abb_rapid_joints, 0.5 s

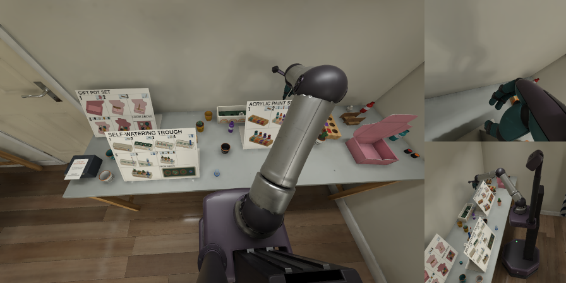R joints 28 45 5 69 -36 33 49, 665 -333 1037, 4 -5 -100, 64 -77 6, 28, tips 15 25 124, 24 68 126, 6 68 125, -10 40 66, -22 39 60. Torso joints 717. Base. Camera 13 149 1589, 54 -4 -84, -6 -100 0
MoveAbsJ [28.5,44.9,4.7,69.3,-36.3,32.6,49.3], vmax, fine, tool0;
g_MoveTo 27.7;
Set_thumb [15.0,25.5,124.0];
Set_index [24.0,68.3,125.6];
Set_middle [6.3,68.0,125.4];
Set_ring [-9.7,40.5,65.8];
Set_little [-21.6,39.1,59.6];
Set_torso [716.7];
Set_base [0.0,0.0,0.0];

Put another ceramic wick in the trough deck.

g_MoveTo 27.5;
Set_thumb [15.2,25.4,124.0];
Set_index [23.9,68.4,125.6];
Set_middle [6.3,67.6,125.4];
Set_ring [-9.8,40.6,65.6];
Set_little [-21.4,39.1,59.7];
Set_base [0.0,-153.0,0.0];
